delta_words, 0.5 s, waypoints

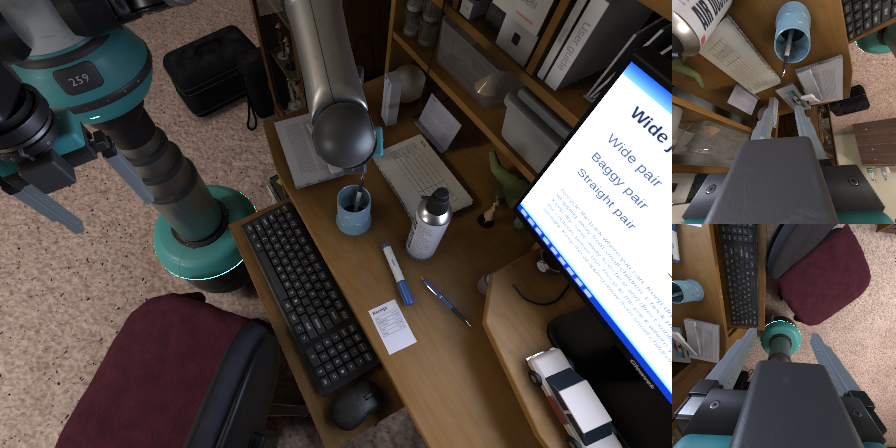R -304 400 240, 0 100 0, -89 0 -46, 80. L 22 501 407, 11 81 57, -99 11 3, 32. Camera 727, -3 88 47, 100 4 0

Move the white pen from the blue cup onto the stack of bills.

R right 0 L left 2 down 82 near 5 tipaway 27 cw 20 tipleft 1
